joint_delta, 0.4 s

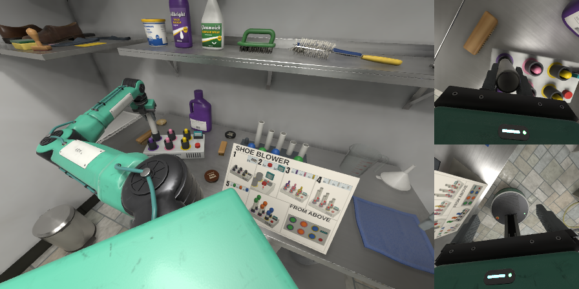R joints 111 25 -92 105 -70 92 -100, 499 -38 358, 0 0 -100, 0 -100 0, 110. L joints 104 131 -90 80 74 -82 15, 67 927 209, 12 27 -95, 92 -39 0, 32. Torso joints 757. Base. Head 65 40. Camera 89 80 657, 32 69 -65, 91 -42 0

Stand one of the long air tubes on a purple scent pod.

L501501498501500501501513 B500500500
